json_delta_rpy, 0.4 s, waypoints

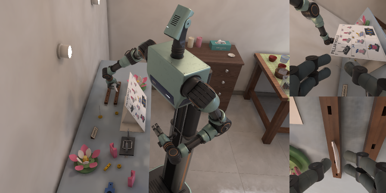R 73 -738 881, -39 -24 -89, 82 -53 -22, 18, tips 0 -18 145, 12 17 147, -12 17 147. L 139 13 1097, -15 -99 -8, -45 14 -88, 20, tips 0 19 145, 12 -18 147, -12 -18 146. Base. Camera 769 829 2192, -42 -65 -64, -86 51 5

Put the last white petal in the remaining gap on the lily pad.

{"right": {"position": {"x": -2.8, "y": -1.5, "z": -7.8}, "rotation": {"roll": -0.1, "pitch": 0.0, "yaw": 0.1}, "thumb": {"thumb_x": 0.0, "thumb_y": -0.2, "thumb_z": 0.0}, "index": {"index_x": 0.0, "index_y": 0.3, "index_z": 0.0}, "middle": {"middle_x": 0.0, "middle_y": -0.5, "middle_z": -0.3}}, "left": {"position": {"x": -0.1, "y": -0.1, "z": 0.0}, "thumb": {"thumb_x": 0.0, "thumb_y": -0.6, "thumb_z": -0.1}, "index": {"index_x": 0.0, "index_y": 0.1, "index_z": 0.1}, "middle": {"middle_x": 0.0, "middle_y": 0.1, "middle_z": 0.0}}}
